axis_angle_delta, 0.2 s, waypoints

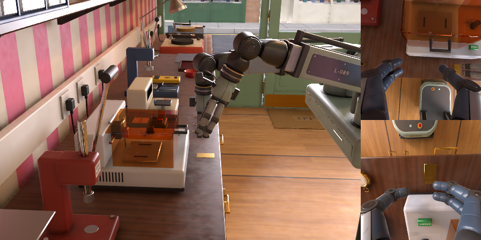R 562 53 66, 0 0 -100, -2 100 0, 43, tips 0 -31 130, 12 29 130, -12 29 130. L 562 269 186, 44 0 -90, 1 -100 0, 74, tips 0 46 146, 12 -45 147, -12 -45 147. Camera 559 1302 582, 6 -94 -35, -100 -6 0

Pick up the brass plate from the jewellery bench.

right position: -1.4 2.5 -1.4; rotation: 0.94 0.18 0.30 0.2; gripper: 4.6; thumb: 0.0 -0.1 0.0; index: 0.0 0.2 0.0; middle: 0.0 0.2 0.0
left position: 2.7 -4.2 0.0; rotation: -0.04 -1.00 0.03 2.2; gripper: 7.5; thumb: 0.0 0.0 0.0; index: 0.0 0.0 0.0; middle: 0.0 0.0 0.0
